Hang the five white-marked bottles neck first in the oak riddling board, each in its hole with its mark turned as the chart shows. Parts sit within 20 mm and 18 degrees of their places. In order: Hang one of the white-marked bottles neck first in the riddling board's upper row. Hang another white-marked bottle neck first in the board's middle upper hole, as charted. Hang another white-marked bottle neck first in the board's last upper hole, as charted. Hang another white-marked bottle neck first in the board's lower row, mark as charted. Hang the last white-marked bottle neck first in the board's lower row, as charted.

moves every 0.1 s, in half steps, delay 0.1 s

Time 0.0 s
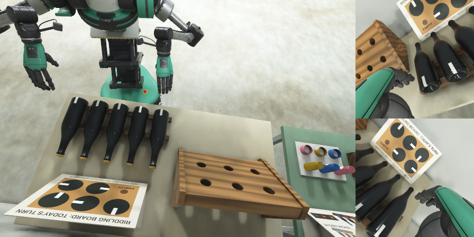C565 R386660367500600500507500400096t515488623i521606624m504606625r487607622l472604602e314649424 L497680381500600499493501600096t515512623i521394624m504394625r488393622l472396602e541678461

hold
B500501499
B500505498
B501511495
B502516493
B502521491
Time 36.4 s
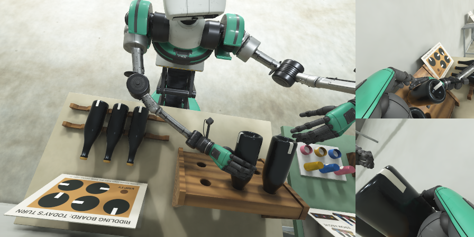C565 R582660281595513473494420441096t515489623i520602625m503598626r487600622l472600605e475661360 L613621306451587510567530567096t515511623i521395625m504395626r488394622l472398604e636643375

R500498500
Ri501500500m501501500l499503498
hold
R499498502t501503501 L497500501
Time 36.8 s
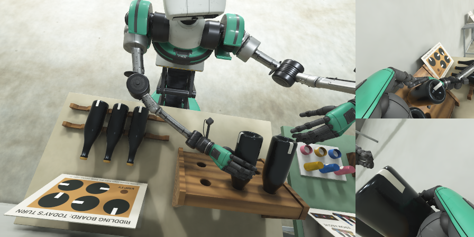C565 R582660281595513473494420441096t515487623i521604625m504605626r487605622l472602604e475661360 L613621307451587510567530567096t515511623i521395625m504395626r488394622l472398604e636643375

R494494508 L489504502
R489490517t501504501i500501500 L475508505
R484478530501500498500 L447516510498504499500
R478468540 L422526515495508497500
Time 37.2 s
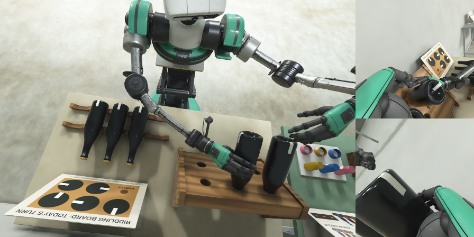C565 R580658283595513473494420440096t515490624i521605625m504605626r487605622l473600604e469663360 L609622307452587510568530567096t515511623i521395625m504395626r488394622l472398604e637646376

R455466535497498501500t500499500 L402534521492512494500
R429468520491496503500e421480503 L389538522488516492500
R401468501481490507500t499498500e412446501 L382540522486522488500
R382466489471486512500e413420504 L382542522486524486500
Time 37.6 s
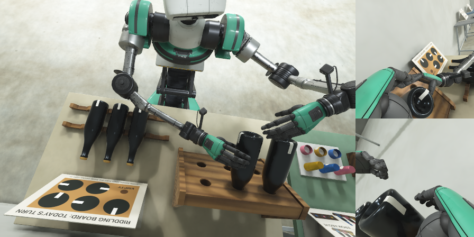C565 R569651289596513473496417444096t516490624i521604625m504605626r487605622l473600604e453659361 L589630311457590508576531558096t515511623i521395625m504395626r488394622l472398604e637654377

R371464484467482517500e421410510 L382544522486524486500
R372462486469482520500e432412515 L383544523486524486500
R372462486471484522500e443422520 L383544523487524487500
R372464486469486520500e456432523 L385544521486522488500
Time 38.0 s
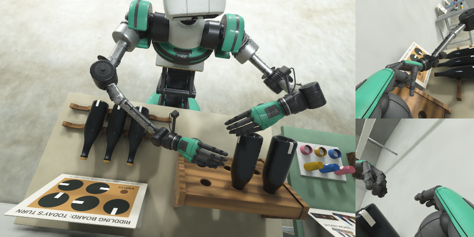C565 R543644287596520480512407465096t515489623i521604625m504605626r487605622l473600604e438642364 L564640316469595505588526540096t515511623i521395625m504395626r488394622l472398604e631658372

R371466488469486520500 L387544521486520488500
R371470488474488521500 L387546521486520488500
R369476487479492520500 L386548522484520487500
R372482486486494517500 L386548522483518489500
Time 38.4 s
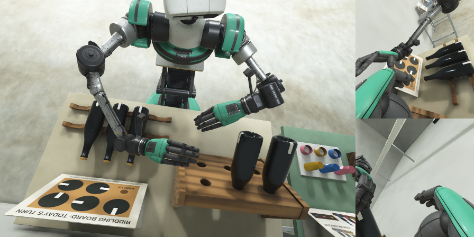C565 R516638285594530483527405486096t515489623i521604625m504605626r487605622l473600604e431633369 L540650321479598500595521524096t515511623i521395625m504395626r488394622l472398604e621662364

R387492489492496512500 L387550521485518490500e446508466
R407498491497498508500 L389552522485518490500
R435504493e498498499 L392552521483518489500
R462504496 L392554521482518491500
